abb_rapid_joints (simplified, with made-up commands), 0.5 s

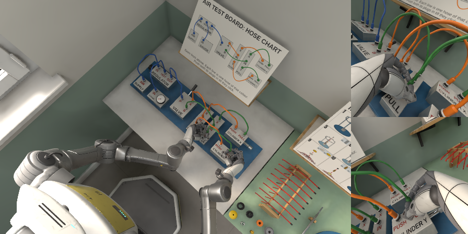R joints 2 34 -33 107 -16 -37 124, 607 -223 831, 54 66 -52, 75 -65 -5, 0, tips 18 41 121, 20 63 122, 6 47 76, -11 43 68. L joints 22 6 -61 80 -41 -61 154, 625 -86 795, 61 -61 -51, -69 -73 5, 0, tips 18 -41 121, 21 -63 123, 7 -47 76, -11 -44 68. Torso joints 757. Base. Camera 329 -218 2036, 20 24 -95, 61 -79 -7
T_ROB_R: MoveAbsJ [1.5,34.5,-32.7,107.2,-15.7,-36.8,124.5], v10, fine, tool0;
T_ROB_R: g_MoveTo 0.0;
T_ROB_R: Set_thumb [18.1,40.5,121.1];
T_ROB_R: Set_index [19.7,62.9,122.0];
T_ROB_R: Set_middle [6.4,46.8,76.0];
T_ROB_R: Set_ring [-10.9,43.3,68.0];
T_ROB_L: MoveAbsJ [22.3,6.2,-60.8,79.6,-41.1,-60.7,154.1], v10, fine, tool0;
T_ROB_L: g_MoveTo 0.0;
T_ROB_L: Set_thumb [18.1,-40.6,121.2];
T_ROB_L: Set_index [20.9,-62.7,122.6];
T_ROB_L: Set_middle [6.6,-47.0,76.1];
T_ROB_L: Set_ring [-10.7,-43.5,68.1];
Set_torso [756.6];
Set_base [0.0,0.0,0.0];

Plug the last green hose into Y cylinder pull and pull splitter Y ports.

T_ROB_R: MoveAbsJ [1.3,33.4,-32.3,105.4,-16.0,-35.5,123.9], v20, fine, tool0;
T_ROB_R: g_MoveTo 0.1;
T_ROB_R: Set_thumb [21.1,66.4,108.2];
T_ROB_R: Set_index [24.4,39.5,107.6];
T_ROB_R: Set_middle [6.5,46.9,70.9];
T_ROB_R: Set_ring [-10.9,44.7,61.9];
T_ROB_L: MoveAbsJ [22.5,6.1,-61.3,77.4,-41.5,-59.6,155.8], v30, fine, tool0;
T_ROB_L: Set_thumb [21.1,-67.5,108.2];
T_ROB_L: Set_index [23.7,-38.6,107.7];
T_ROB_L: Set_middle [6.6,-47.0,70.9];
T_ROB_L: Set_ring [-10.7,-44.6,62.1];
